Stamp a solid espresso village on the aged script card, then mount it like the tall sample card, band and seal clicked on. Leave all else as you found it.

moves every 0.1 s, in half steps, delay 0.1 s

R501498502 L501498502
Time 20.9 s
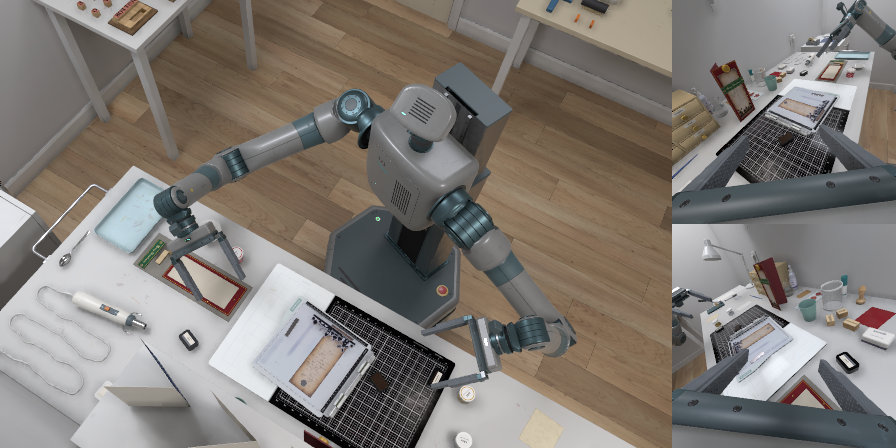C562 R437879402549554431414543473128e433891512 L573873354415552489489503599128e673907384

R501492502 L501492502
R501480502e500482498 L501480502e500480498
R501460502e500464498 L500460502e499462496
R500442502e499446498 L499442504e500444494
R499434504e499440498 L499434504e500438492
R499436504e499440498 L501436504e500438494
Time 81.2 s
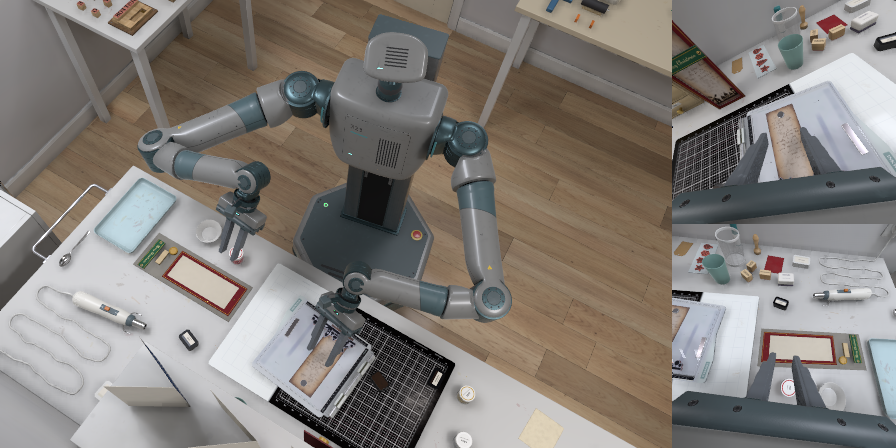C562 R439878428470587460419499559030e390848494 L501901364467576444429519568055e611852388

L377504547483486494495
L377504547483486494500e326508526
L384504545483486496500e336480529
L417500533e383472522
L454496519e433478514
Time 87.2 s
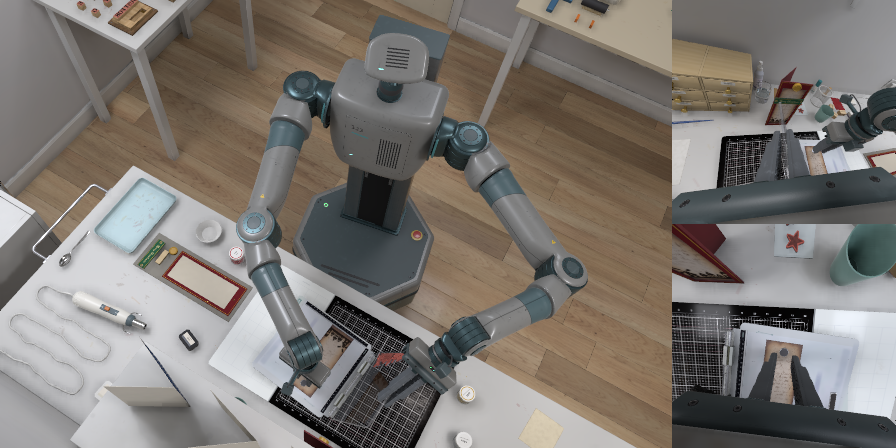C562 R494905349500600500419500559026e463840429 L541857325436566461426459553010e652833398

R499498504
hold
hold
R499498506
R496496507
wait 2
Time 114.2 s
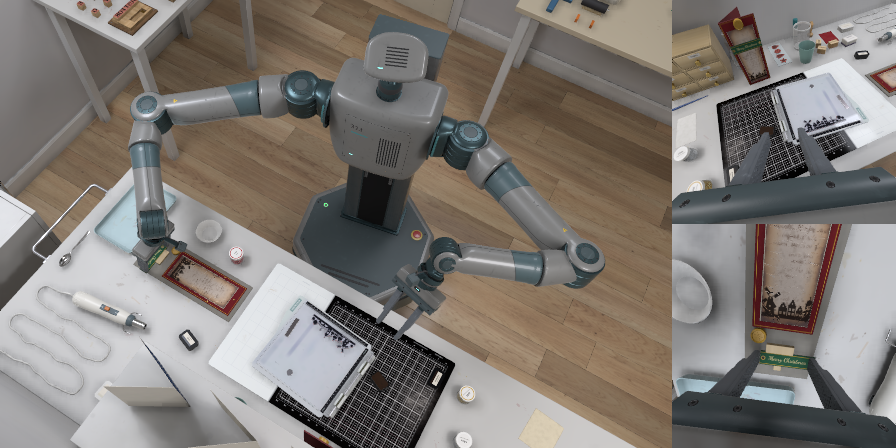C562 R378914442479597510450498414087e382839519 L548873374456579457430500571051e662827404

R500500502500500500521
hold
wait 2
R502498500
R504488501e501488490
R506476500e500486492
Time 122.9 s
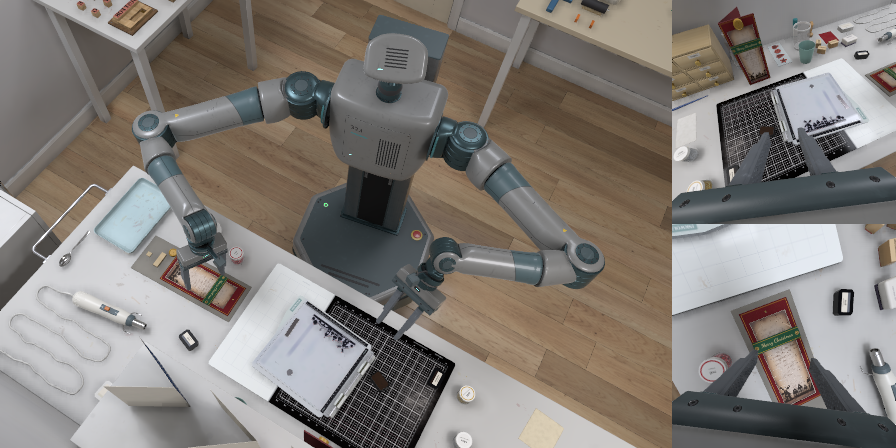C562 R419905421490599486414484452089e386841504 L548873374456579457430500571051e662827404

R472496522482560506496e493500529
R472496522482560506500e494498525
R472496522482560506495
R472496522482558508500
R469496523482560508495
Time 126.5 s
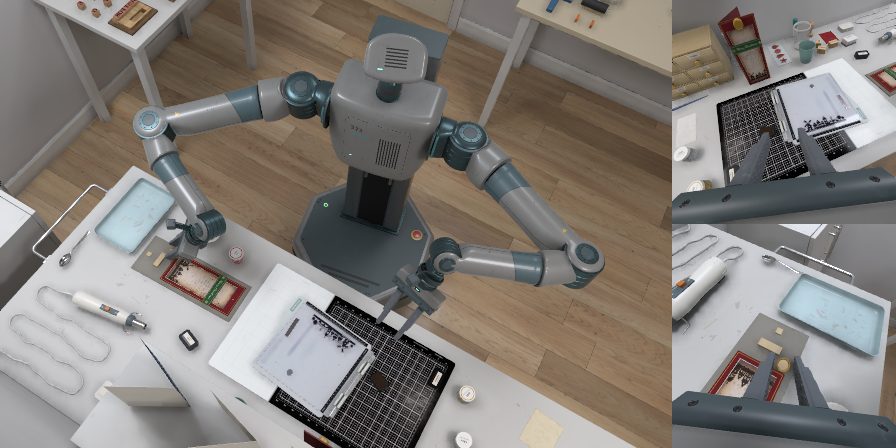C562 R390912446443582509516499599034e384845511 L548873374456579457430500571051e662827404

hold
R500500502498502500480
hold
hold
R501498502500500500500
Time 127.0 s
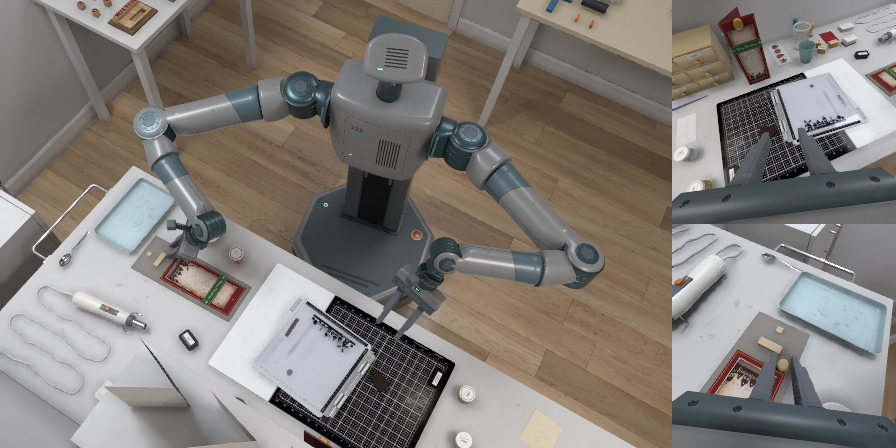C562 R390913446444582509516500599024e384845511 L548873374456579457430500571051e662827404

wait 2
R502486500
R504472499500498500500
R515450489500490500500
R533436475500478500500e501464478
R560444451500460502500e506460458
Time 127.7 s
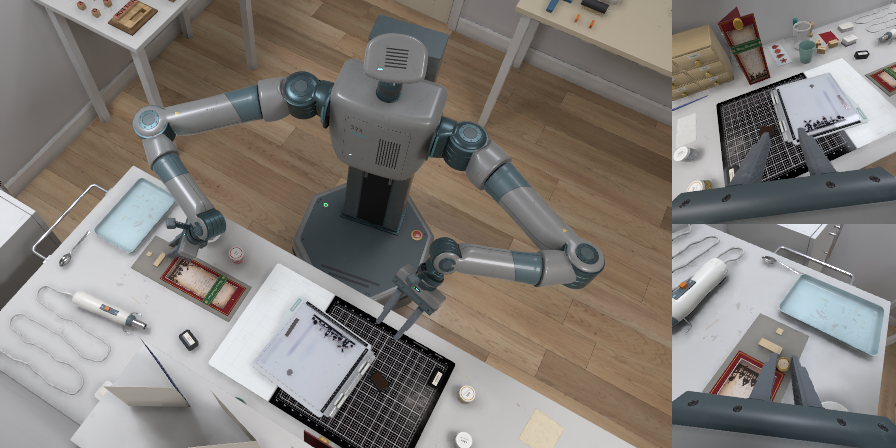C562 R390910445444582509515500599024e384844511 L548873374456579457430500571051e662827404

R583464432500446502500e509468447
R601486420500434500500e515486440
R608496414500428500500e518496438
R613500413500426500500e517500442
R613498413500426500500e519500443
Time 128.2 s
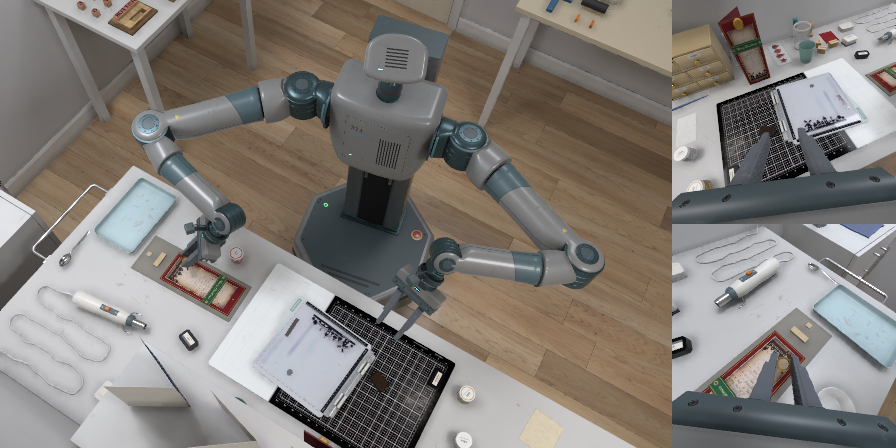C562 R405903433444582489480500598024e386839502 L548873374456579457430500571051e662828404

R614500415500428498500e520502445
R617498414499428498500e522500446
R616500416499426498500e523500450
R611504421498430500500e517500457
R585514441498446500500
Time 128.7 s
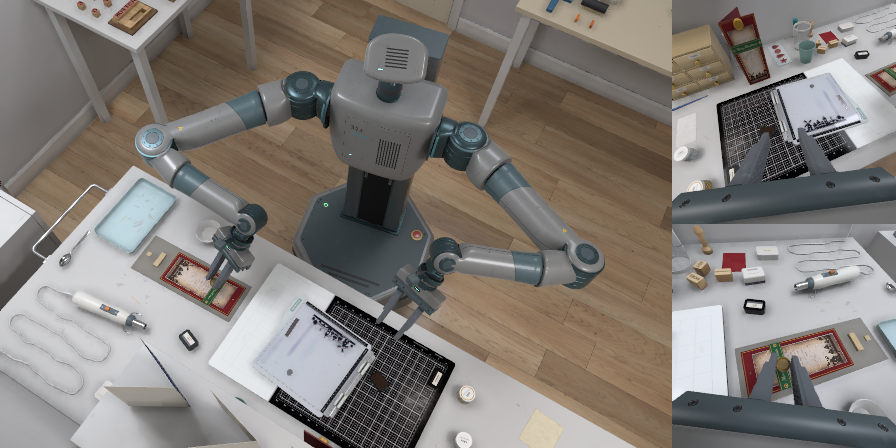C562 R428904415456582463435500576024e390839491 L548873374456579457430500571051e662827404

R556526465498466500500
R527534484
R512536495
R502528499500498500500
hold
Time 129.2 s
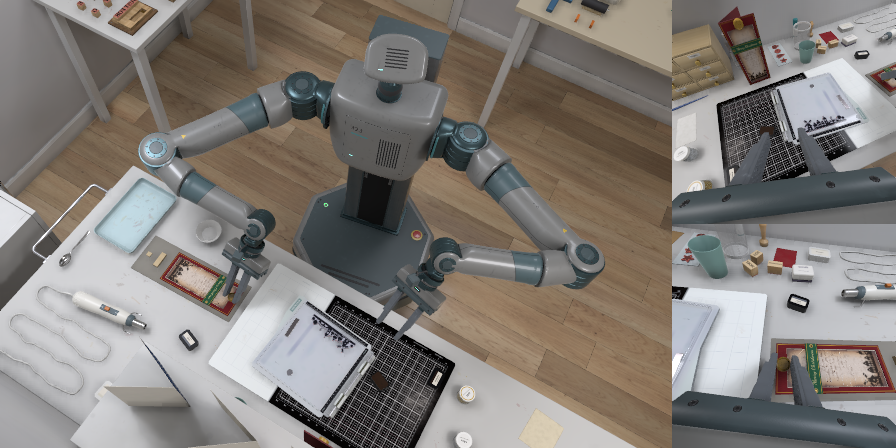C562 R439908407466582453419500558024e392841486 L548873374456579457430500571051e662827404

hold
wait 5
R499496504
hold
hold
R500498502
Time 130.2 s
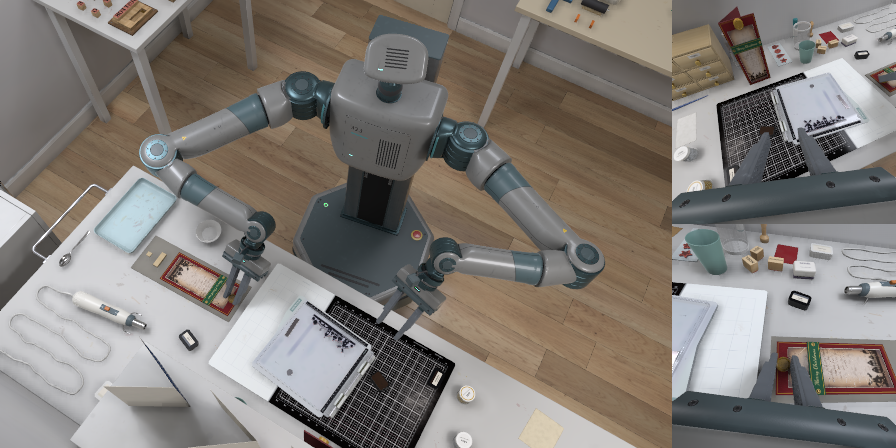C562 R439911407466582453419500558024e393842486 L548873374456579457430500571051e662827404

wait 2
R501502502
R501506502
R501508502
R501510502
R501512502
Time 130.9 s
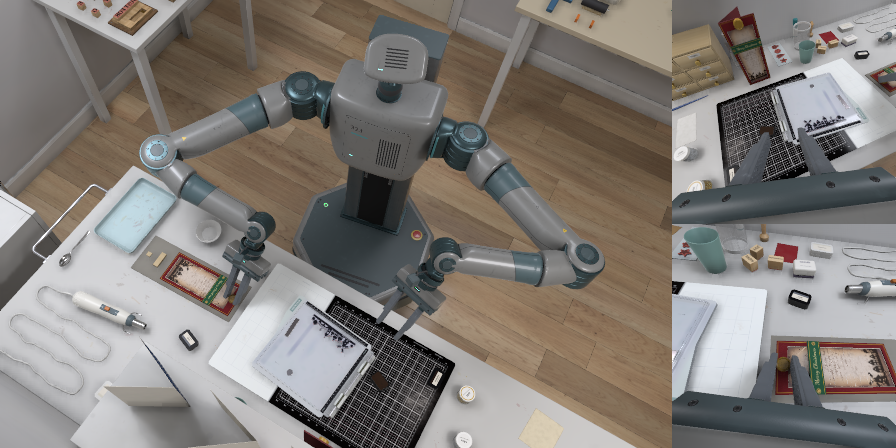C562 R439912407466582453419500558024e393843486 L548873374456579457430500571051e662827404

R501514502
R501518502
R501524502
hold
hold
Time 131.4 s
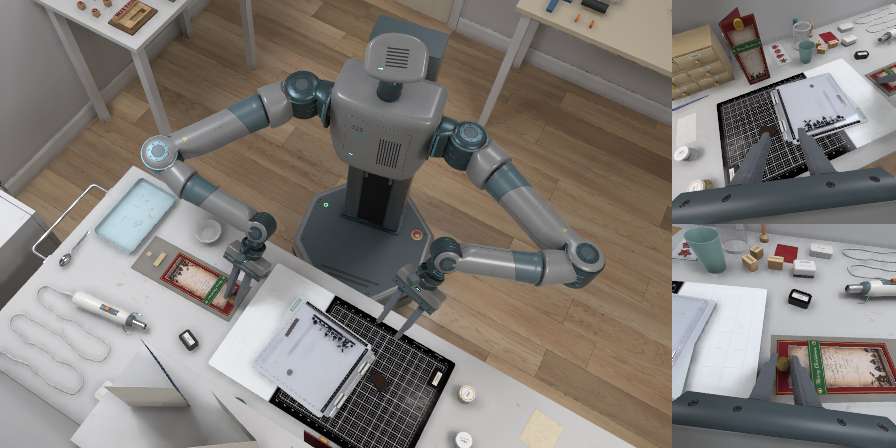C562 R439912407466581452419500558024e393844486 L548872374456579457430500571051e662827404

R500524502
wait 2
R500512502
R500502502
R500498502
R500498502502498499510
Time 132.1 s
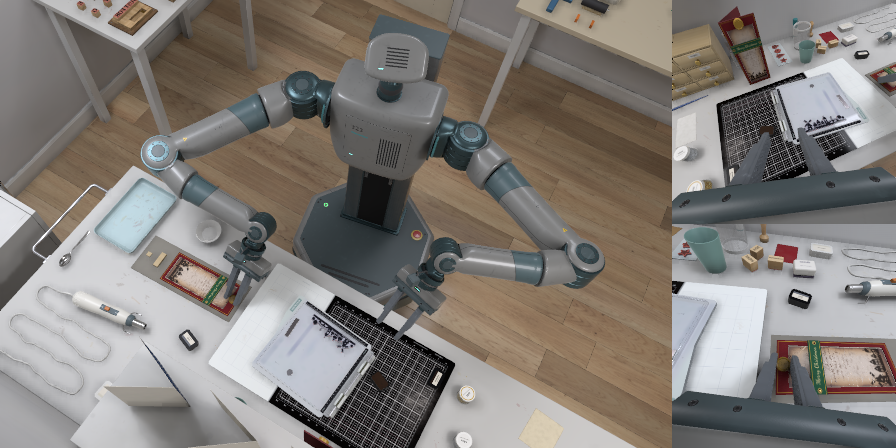C562 R439912407466581453419500558024e393844486 L548873374456579457430500571051e662828404

hold
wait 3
R501498502
hold
R501490502e501490496
R500474502e499480498
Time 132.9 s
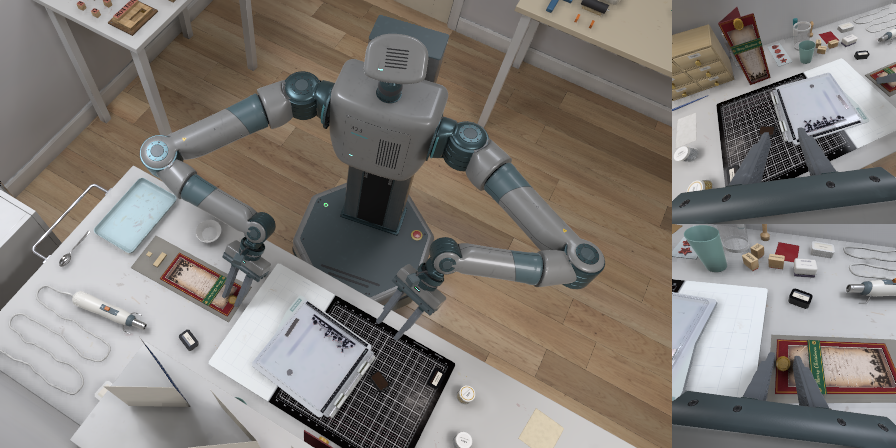C562 R439912407467582453418500557034e393844487 L548873374456579457430500571051e662827404

R497442505e493462504
R490414514e488452516
R477406535500502498500e478444540
R463414559502502499500e466448568
R449428578503500497500
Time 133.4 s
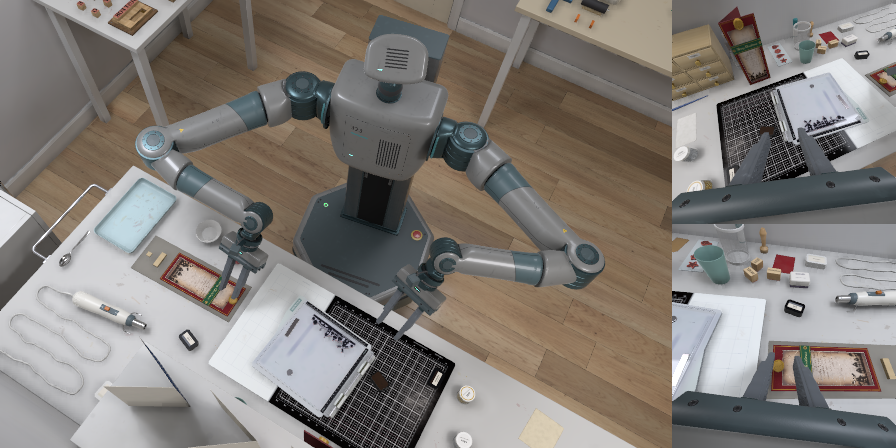C562 R437900410467582453418500558034e391837489 L548873374456579457430500571051e662827404

R443436587505500497506
R440440590
R445444587
R459460564502500499500
R478476538
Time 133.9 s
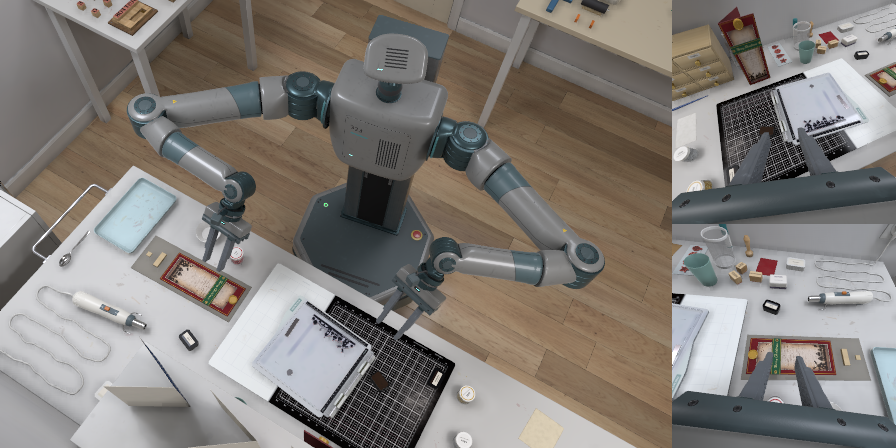C562 R426888426468583455418500558040e384830510 L548873374456579457430500571051e662828404

hold
hold
hold
hold
hold
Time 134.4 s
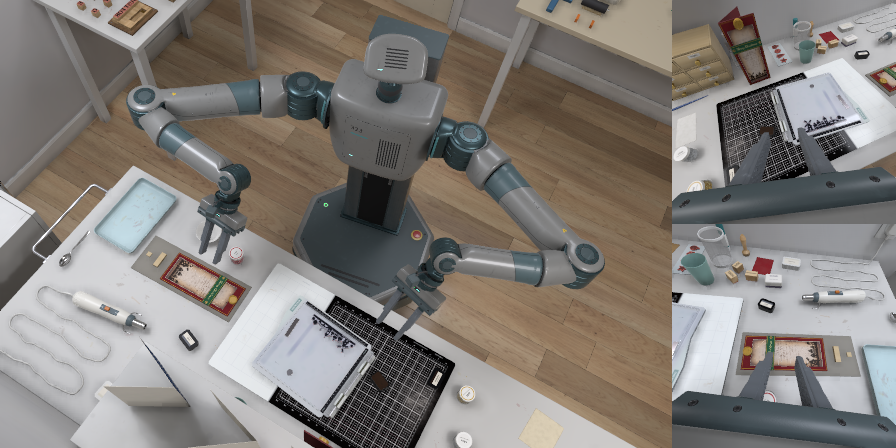C562 R424886429469584455418500558040e382829516 L548873374456579457430500571051e662828404

hold
hold
hold
hold
hold
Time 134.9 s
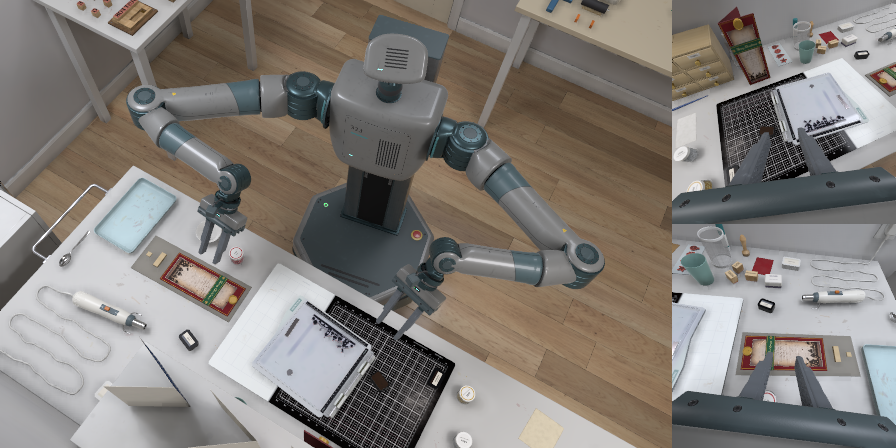C562 R424886429469584455418500558040e382829516 L548873374456579457430500571051e662828404

done
